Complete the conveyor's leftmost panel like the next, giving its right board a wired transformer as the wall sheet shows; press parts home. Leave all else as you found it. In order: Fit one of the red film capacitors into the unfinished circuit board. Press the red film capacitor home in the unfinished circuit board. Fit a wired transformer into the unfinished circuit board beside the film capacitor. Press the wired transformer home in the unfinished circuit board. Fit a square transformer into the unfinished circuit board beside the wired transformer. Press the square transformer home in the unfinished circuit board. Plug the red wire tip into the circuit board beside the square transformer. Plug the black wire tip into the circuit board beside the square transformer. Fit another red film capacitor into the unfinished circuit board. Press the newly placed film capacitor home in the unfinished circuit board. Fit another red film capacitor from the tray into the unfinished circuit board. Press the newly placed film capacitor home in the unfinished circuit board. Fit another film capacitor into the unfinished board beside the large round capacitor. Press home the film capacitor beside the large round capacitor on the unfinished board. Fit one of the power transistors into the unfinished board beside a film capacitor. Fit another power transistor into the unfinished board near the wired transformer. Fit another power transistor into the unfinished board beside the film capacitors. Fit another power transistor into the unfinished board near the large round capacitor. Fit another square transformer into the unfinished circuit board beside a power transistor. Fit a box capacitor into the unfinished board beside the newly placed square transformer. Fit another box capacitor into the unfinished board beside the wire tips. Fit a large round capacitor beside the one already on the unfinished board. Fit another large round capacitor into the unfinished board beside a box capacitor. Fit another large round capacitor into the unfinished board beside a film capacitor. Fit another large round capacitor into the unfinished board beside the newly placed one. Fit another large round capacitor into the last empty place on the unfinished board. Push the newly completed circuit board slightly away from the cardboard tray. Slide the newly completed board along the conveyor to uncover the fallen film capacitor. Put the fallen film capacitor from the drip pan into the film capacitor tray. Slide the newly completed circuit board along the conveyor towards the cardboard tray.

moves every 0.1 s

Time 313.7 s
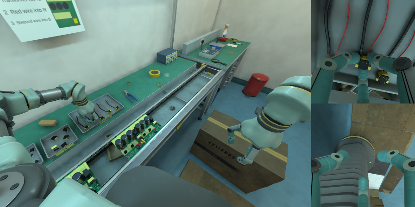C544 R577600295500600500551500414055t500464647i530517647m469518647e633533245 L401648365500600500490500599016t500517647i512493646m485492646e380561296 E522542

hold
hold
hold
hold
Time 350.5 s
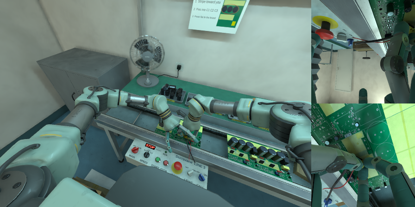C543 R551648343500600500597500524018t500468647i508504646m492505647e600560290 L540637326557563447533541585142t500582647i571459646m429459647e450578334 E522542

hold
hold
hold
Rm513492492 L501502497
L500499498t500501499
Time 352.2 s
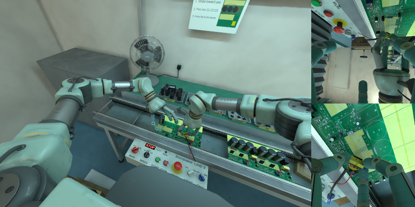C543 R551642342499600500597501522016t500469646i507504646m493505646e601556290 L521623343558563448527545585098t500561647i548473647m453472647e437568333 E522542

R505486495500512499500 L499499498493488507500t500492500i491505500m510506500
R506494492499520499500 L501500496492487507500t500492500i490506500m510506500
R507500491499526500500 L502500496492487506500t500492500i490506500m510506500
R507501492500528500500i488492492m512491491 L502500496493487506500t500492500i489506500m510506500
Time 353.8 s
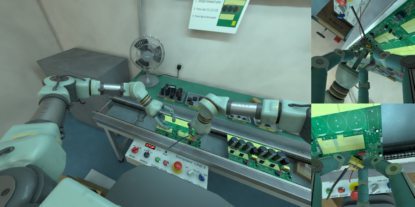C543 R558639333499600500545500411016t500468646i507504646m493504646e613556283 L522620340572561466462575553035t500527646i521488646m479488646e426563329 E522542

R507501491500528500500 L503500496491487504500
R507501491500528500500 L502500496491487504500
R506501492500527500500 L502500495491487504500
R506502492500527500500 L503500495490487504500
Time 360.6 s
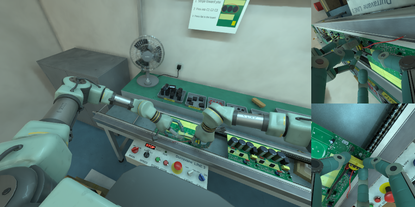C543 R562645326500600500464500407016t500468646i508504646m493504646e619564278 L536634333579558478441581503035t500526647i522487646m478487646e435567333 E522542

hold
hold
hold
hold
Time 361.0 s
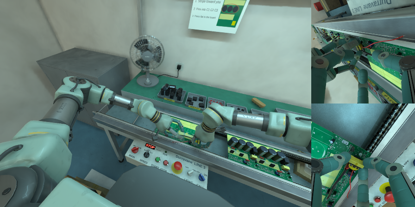C543 R562645326500600500464500407016t500468646i508504646m493504646e619564278 L536634333579558478441581503035t500526647i522487646m478487646e435567333 E522542

R501503498501500500500
R501505498
R501507498501500500500
R501507499501500500500t500512496i490492494
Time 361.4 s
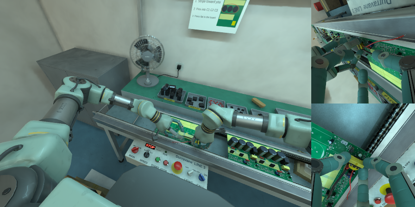C543 R562647326500600501464501407016t500468646i508504646m493504646e619564278 L536634333579558478441581503035t500526647i522487646m478487646e435567333 E522542

R501506498
R501505498
hold
R502503499
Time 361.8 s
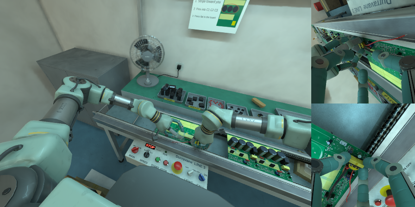C543 R562648326500600502464502407016t500468646i508504646m493504646e619565278 L536634333579558478441581503035t500526647i522487646m478487646e435567333 E522542

hold
hold
R502502499
hold
hold
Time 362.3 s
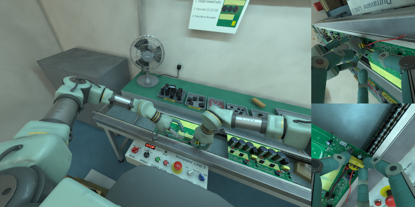C543 R562648326500600502464502407016t500469646i508504646m493504646e619565278 L536634333579558478441581503035t500526647i522487646m478487646e435567333 E522542

R501502499
hold
hold
R501500498
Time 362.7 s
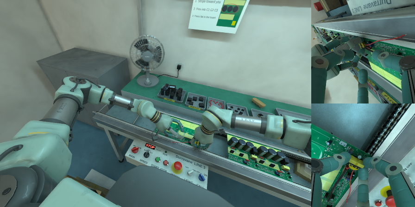C543 R562648326500600502464502407016t500468646i508504646m493504646e619566278 L536634333579558478441581503035t500526647i522487646m478487646e435567333 E522542

hold
R502501498
R503502499
hold
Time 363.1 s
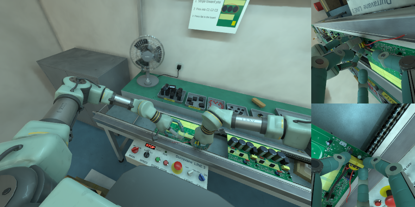C543 R562648326500600502464502407016t500468646i508504646m493504646e619565278 L536634333579558478441581503035t500526647i522487646m478487646e435567333 E522542

R502502499
R501502499
hold
hold
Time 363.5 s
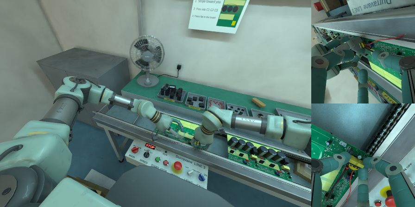C543 R562648326500600502464501407016t500468646i508504646m493504646e619566278 L536634333579558478441581503035t500526647i522487646m478487646e435567333 E522542

hold
hold
hold
hold
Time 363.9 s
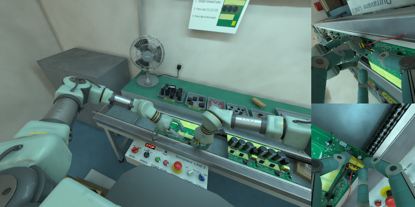C543 R562648326500600502464502407016t500468646i508504646m493504646e619566278 L536634333579558478441581503035t500526647i522487646m478487646e435567333 E522542

Ri489493493m511491492
hold
hold
hold
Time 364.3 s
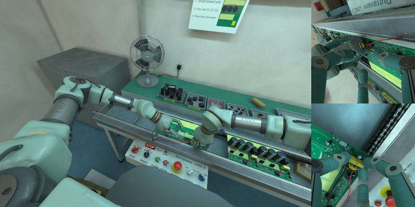C543 R562648326500600502464502407016t500468646i508504646m493504646e619566278 L536634333579558478441581503035t500526647i522487646m478487646e435567333 E522542

hold
Rt500509497i492495495m509493494
Rt500503499i497498498m503498498
Rt500499500i501500500m499500500
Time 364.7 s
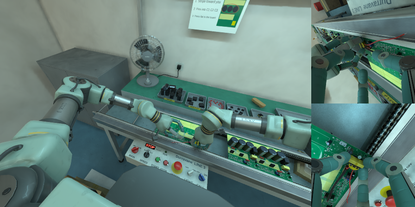C543 R562648326500600502464502407018t500468646i508504646m492504647e619566278 L536634333579558478441581503035t500526647i522487646m478487646e435567333 E522542

Rt500498500i502501500m498501500
Rt500497500i503502500m497501500
Rt500496500i504502500m497502500
Rt500489500i517510500m483510500
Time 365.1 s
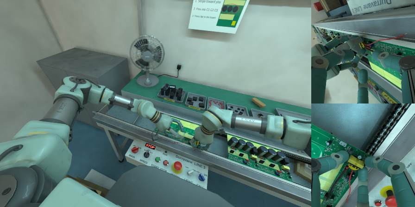C543 R562648326500600502464502407025t500464647i511506646m489506647e619566278 L536634333579558478441581503035t500526647i522487646m478487646e435567333 E522542

Rt500491500i519512500m480512500
Rt500495500
Rt500502500
Rt500505500
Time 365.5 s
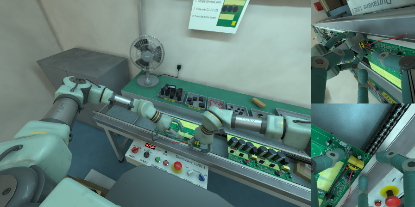C543 R562648326500600502464502407057t500458647i529517646m471517647e619566278 L536634333579558478441581503035t500526647i522487646m478487646e435567333 E522542

Rt500507500
Rt500506500i501500500
hold
hold
Rt500501500
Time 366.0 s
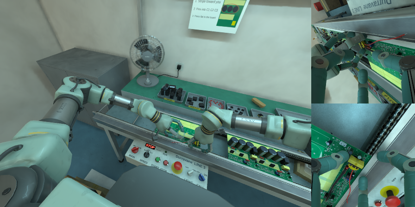C543 R562648326500600502464502407054t500465647i530517646m470517647e619566278 L536634333579558478441581503035t500526647i522487646m478487646e435567333 E522542

hold
R501498499
R501494499
R502491499
R502491499t500504500i497498500m504498500
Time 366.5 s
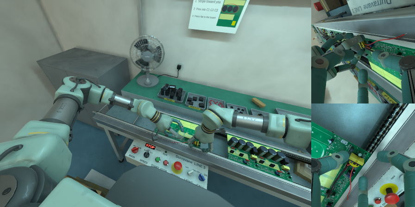C543 R562646326500600502464502407053t500465647i530517646m470517647e619564278 L536634333579558478441581503035t500526647i522487646m478487646e435567333 E522542

R503492501t500505500i496498500m505497500
R503494503t500505500i496498500
R503497506499500500500t500505500i496498500m505497500
R503500507t500505500i496498500m505497500
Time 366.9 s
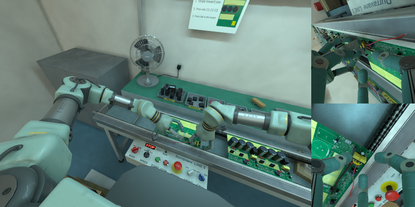C543 R563644328500600501464501407042t500472647i526515646m475514647e619562278 L536634333579558478441581503035t500526647i522487646m478487646e435567333 E522542

R502501506499500500500t500505500i496498500m505497500
R502501502t500505500i496498500m505497500
Rt500505500i496498500m505497500
Rt500505500i496498500m505497500
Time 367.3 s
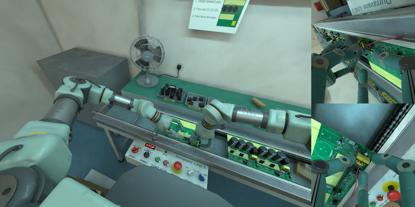C543 R563643329500600500464500407030t500478647i521512646m481511647e618562279 L536634333579558478441581503035t500526647i522487646m478487646e435567333 E522542

Rt500505500i496498500m505497500
Rt500505500i496498500m505497500
Rt500505500i496497500m505497500
Rt500505500i496497500m505497500
